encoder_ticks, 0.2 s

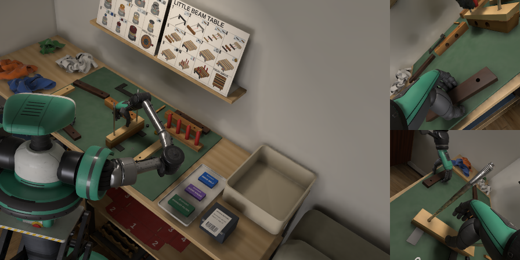R joints 83 54 -63 100 95 -69 -21, 540 -145 941, 0 0 -100, 45 89 0, 52, tips 15 13 124, 21 80 125, 4 80 125, -13 81 122, -27 83 110. L joints 69 58 -65 116 60 -60 23, 520 139 846, 1 0 -100, -83 55 0, 54, tips 15 -13 124, 21 -81 125, 4 -82 125, -12 -82 122, -28 -84 109. Torso joints 193. Base. Camera -834 -581 2232, 74 4 -67, 18 -97 14
2996,2661,1330,3190,3126,1260,1810,52,15,13,124,21,80,125,4,80,125,-13,81,122,-27,83,110,2835,2708,1308,3364,2734,1368,2308,54,15,-13,124,21,-81,125,4,-82,125,-12,-82,122,-28,-84,109,193,0,0,2048

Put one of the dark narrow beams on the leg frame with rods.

2996,2661,1329,3189,3126,1261,1810,53,15,13,124,21,81,125,4,80,125,-13,80,122,-27,83,109,2834,2709,1308,3365,2733,1368,2309,47,15,-19,124,21,-75,125,4,-77,125,-12,-76,122,-28,-77,109,193,0,0,2048
